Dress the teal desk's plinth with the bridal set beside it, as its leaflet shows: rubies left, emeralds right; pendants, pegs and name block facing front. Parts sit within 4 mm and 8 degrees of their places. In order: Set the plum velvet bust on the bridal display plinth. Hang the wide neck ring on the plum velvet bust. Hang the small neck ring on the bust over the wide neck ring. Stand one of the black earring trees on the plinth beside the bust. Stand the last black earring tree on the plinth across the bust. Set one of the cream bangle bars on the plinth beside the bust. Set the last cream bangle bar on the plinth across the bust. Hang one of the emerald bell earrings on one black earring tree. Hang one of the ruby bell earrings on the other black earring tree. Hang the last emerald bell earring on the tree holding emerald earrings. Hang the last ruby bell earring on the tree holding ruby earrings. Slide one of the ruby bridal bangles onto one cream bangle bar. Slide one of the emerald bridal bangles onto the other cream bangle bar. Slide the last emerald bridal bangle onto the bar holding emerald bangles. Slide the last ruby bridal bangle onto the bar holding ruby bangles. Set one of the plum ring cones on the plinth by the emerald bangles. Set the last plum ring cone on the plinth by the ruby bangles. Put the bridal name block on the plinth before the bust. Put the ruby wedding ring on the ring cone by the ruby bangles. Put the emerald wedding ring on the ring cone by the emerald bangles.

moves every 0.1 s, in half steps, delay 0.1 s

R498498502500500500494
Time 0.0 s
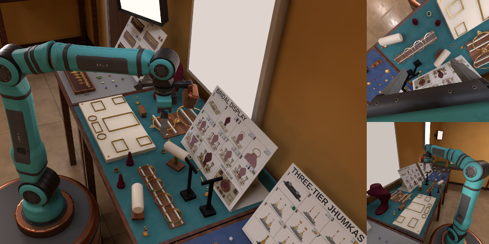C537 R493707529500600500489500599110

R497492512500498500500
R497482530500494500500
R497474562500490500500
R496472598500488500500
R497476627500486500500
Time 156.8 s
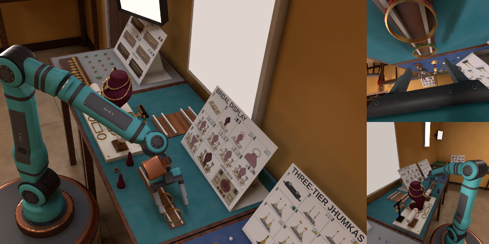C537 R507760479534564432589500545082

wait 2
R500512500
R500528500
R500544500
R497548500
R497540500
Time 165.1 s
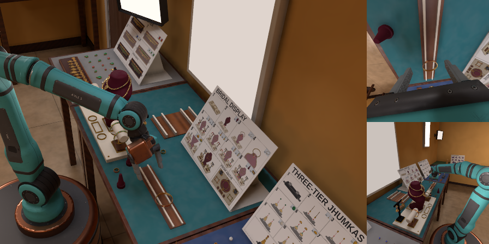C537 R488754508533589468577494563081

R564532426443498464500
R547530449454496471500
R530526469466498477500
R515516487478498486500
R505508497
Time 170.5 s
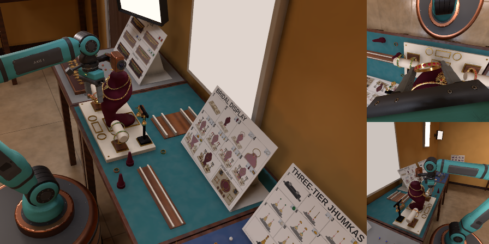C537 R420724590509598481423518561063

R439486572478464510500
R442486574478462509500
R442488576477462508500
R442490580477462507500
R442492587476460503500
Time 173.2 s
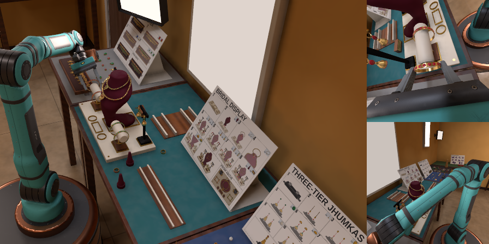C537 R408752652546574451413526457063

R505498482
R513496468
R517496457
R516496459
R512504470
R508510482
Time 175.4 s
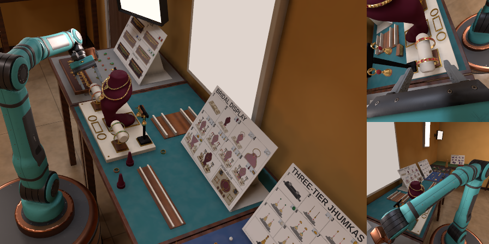C537 R407745648546574451413527459078

R499456452515546506500
R503450433519560507500
R504442424524570505500
R503440422524574503468
R505440420525574498500
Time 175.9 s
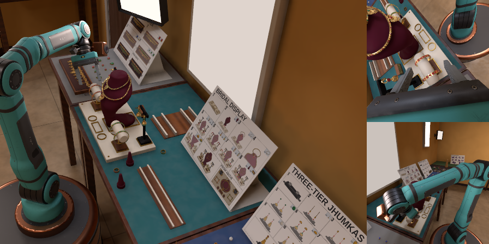C537 R408735635519583448403525505074

R508442418524574497500
R514448405522574495500
R521456389519572494500
R527468380515564495500
R531478380512556497500
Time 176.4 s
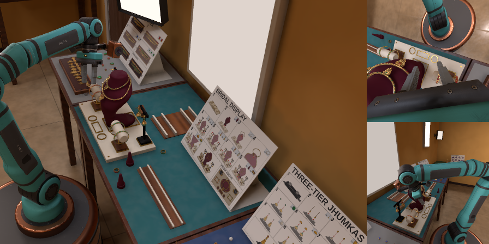C537 R412724613495591459423522559046

R530488385508550498500
R531496391506546498500
R531502394507542499500
R533510402506542500500
R534516407507544500500
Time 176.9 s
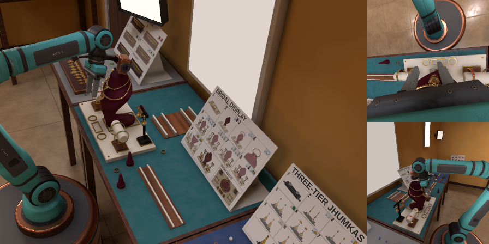C537 R419724589482594471450517585046

R536522415506544501500
R539524419506546500500
R539526419506546500500
R542528421506548499500
R542530419508548498500
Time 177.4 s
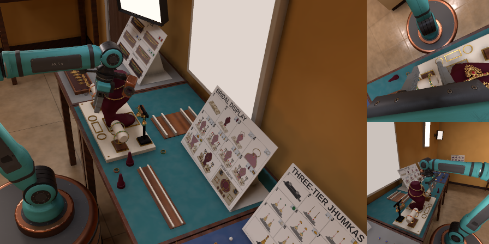C537 R427729571472595486484510598046

R542530420508550499500
R545532418508552498500
R550534416508554497500
R552536410507556496500
R560542412507562495500
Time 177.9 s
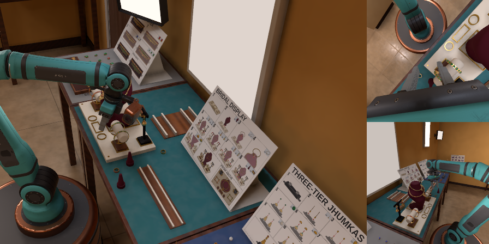C537 R438736553471596505525502597046

R572552421507568496500
R582562449506570500500
R587572488504564505500
R581570519503552508500
R563556533502536507500
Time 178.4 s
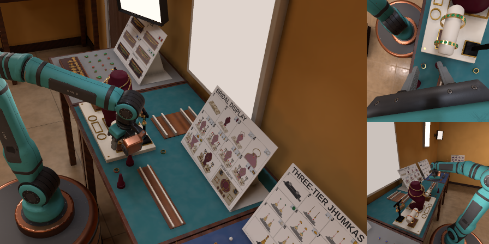C537 R455749544477595523568499573046

R540534527501522504500
R518516516
hold
hold
hold
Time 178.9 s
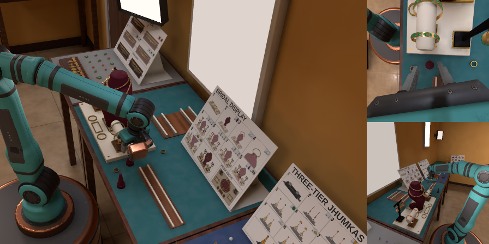C537 R460754548477594526575500566046

R498498501
hold
R497498503
R497498503
hold
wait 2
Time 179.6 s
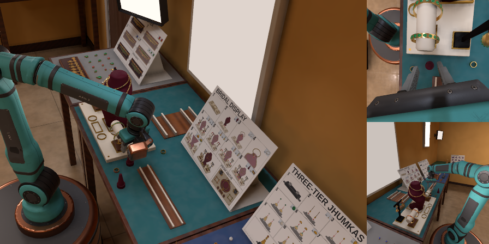C537 R460754548477594526575500566046

E505501
E521502
E549504
E582506
E614508
E640510
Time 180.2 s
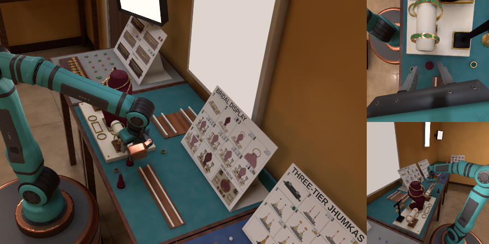C537 R460754548477594526575500566046

E657512
E664512
E660512
E646511
E623509
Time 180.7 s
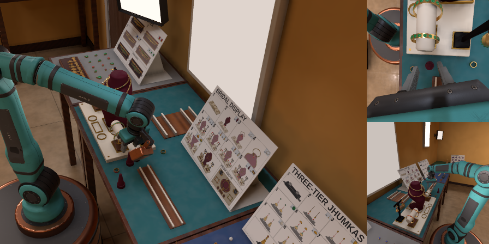C537 R460754548477594526575500566046

E592507
E556504
hold
hold
hold
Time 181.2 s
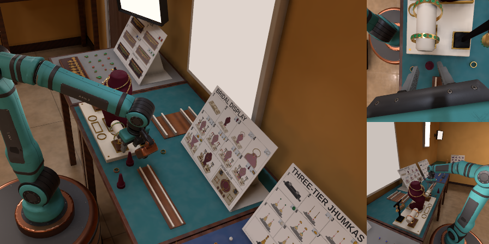C537 R460754548477594526575500566046

hold
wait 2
R500516500
R503536497
R503558497
R500566497
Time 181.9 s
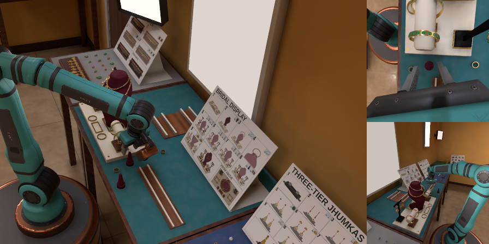C537 R461759548477594526575500566046

R499556499
R497540500
R499520501
hold
hold
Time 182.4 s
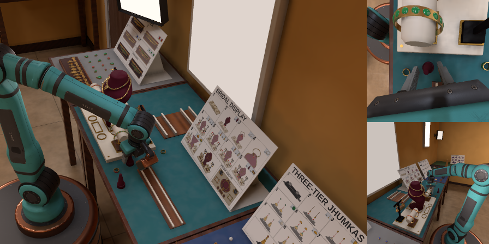C537 R461768548477594526575500566046

hold
R498496499500500500460
R498498499500500500460
R498498499500500500460
hold
hold
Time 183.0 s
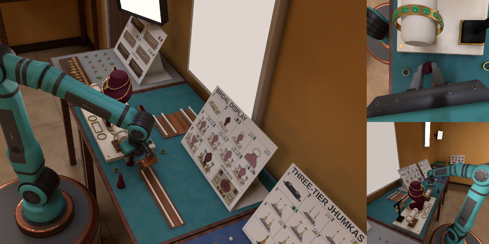C537 R461768548477594526575500566020

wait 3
R497484500
R496468499500502500500
R483446493500514500500
R464434484500528500500
R436430483500548500500
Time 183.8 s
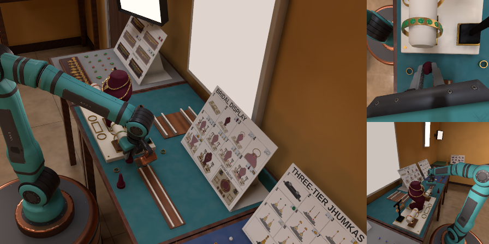C537 R458761547479594527580500561020

R413434492500562500500
R401448512500572500500
R401462531500574500500
R411476550500576500500
R420486565500576500500
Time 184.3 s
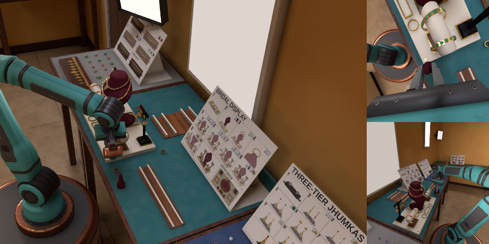C537 R439750550496594534599500512020

R432492580500576500500
R444496588500574500500
R459502585502566500500
R473506578502558500500
R484510571504552499500
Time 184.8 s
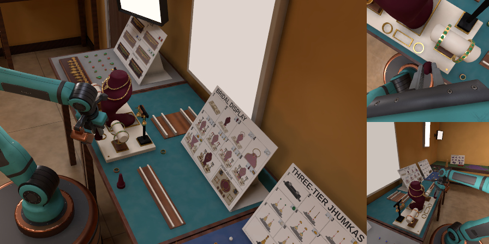C537 R427750568514594531591500459020

R493516567502548499500
R499524564502546499500
R506532558502544499500
R510538543503538500500
R512536526503528500500
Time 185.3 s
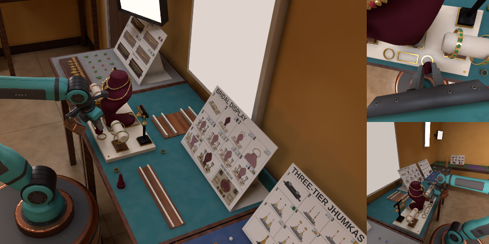C537 R427756581524594524571500430020

R510524513501516501500
R506510505
hold
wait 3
R503500500
hold
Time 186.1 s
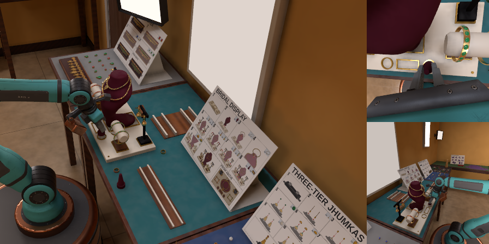C537 R428759582526594523566501425020

hold
hold
R500508500
R501518499
R501524499
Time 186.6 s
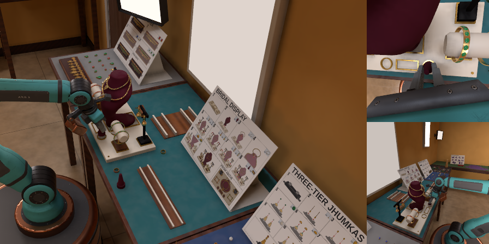C537 R428760582526594523566501425020

R500522500
R500514500
hold
hold
R500502500500500500516
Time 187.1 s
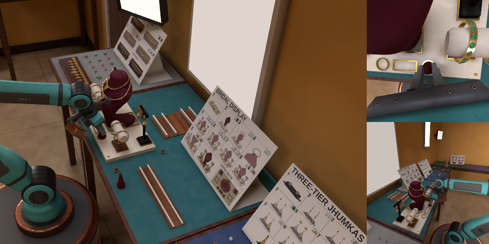C537 R428763582526594523566501425020

hold
hold
hold
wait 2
R499484499
R496464496
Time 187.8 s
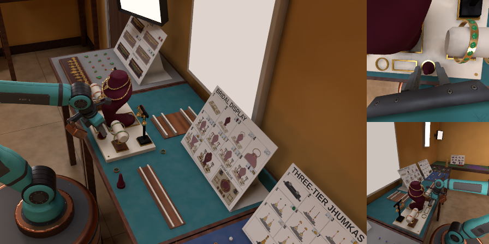C537 R428763582526594523566501425036

R493432493
R491408489499496499500
R492394482499474499500
R499392475499450501500
R509412462499434501500
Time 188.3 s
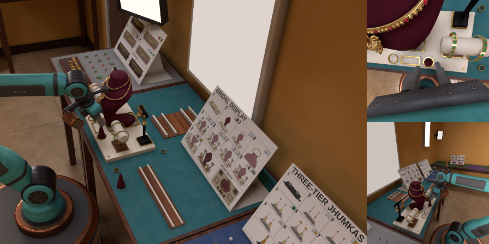C537 R426744579523594526575500434036

R520432453498432501510
R526456440500432500500
R531470432500428500500
R535486424500426500500
R536496420500424500500
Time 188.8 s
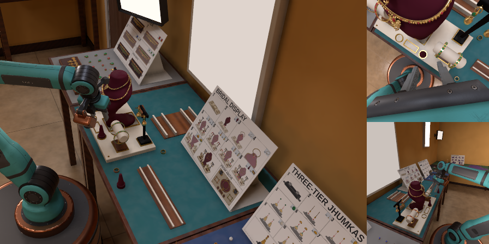C537 R432734566506594534598500482046

R536506418498424500500
R537512418498424500500
R537518418498424500500
R537522417500424502500
R537526417499424502500
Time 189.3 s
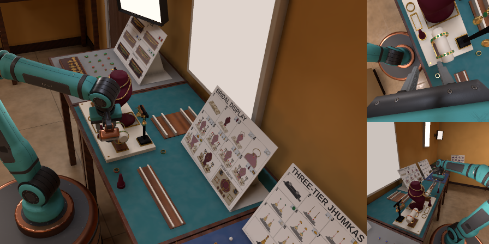C537 R440736549487594532592499539046

R537530418499424502500
R536534417498424499500
R536536417498424499500
R535540418499424499500
R536544419498426501500
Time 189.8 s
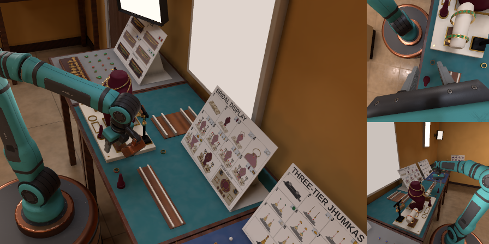C537 R448743530472594519555499583046

R533546427498428501500
R530548435498434501500
R521540454499444498500
R513532472499458498500
R504518487500476498500
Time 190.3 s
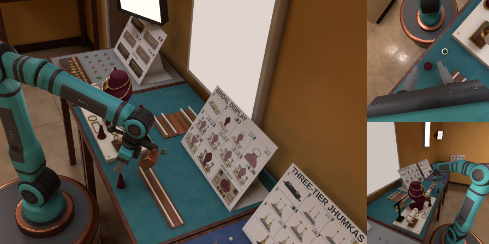C537 R455753517466594505511499599046

hold
R500500498498498500500
R498498500
hold
R498498502
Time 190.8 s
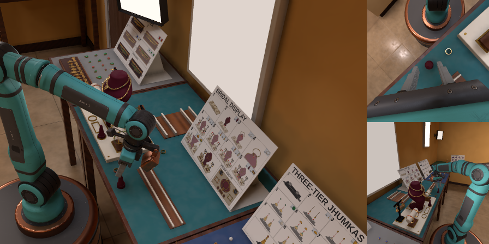C537 R455754517466594502507500600046

hold
hold
R496496502
hold
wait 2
R500518498
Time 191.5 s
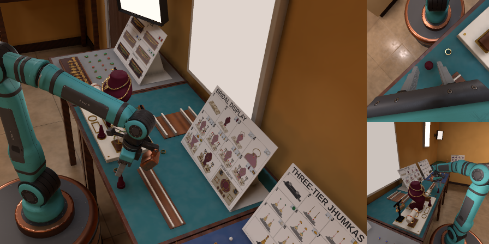C537 R455754517466594502507500600046

R502538496
R502560496
R500566498
R498558500
R498540500
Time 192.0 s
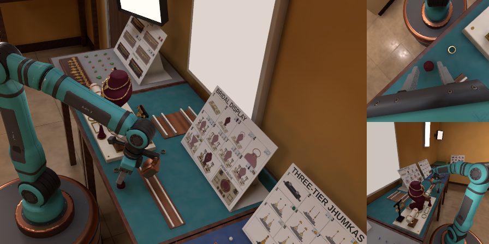C537 R455766516465594502507500600046

R498520500
hold
hold
hold
R498498502500500500460
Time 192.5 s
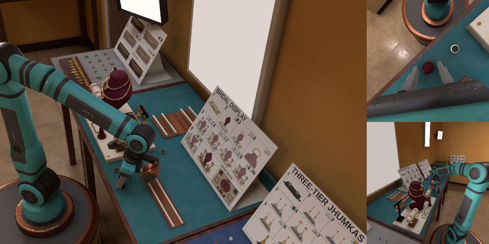C537 R455769516466594502507500600046

R498498502500500500460
R498498502500500500466
hold
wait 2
R500484500
R498470500500498498500
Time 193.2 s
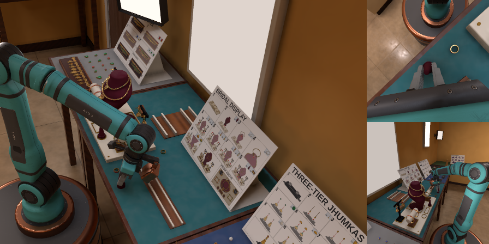C537 R455768516466594502507500600020

R494454500500490498500
R488446501500480500500
R472440507500462500500
R456436517500446500500
R439438532500432500500
